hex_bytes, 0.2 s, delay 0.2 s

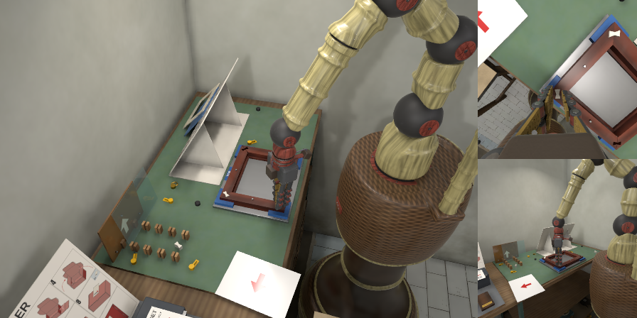R 101 956 809, -1 100 1, -47 -1 88, 19. Base. Camera 1035, -2 69 72, 100 3 0

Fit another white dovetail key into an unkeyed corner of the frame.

A6B7DC81F80D7FFAF0CF4800800800
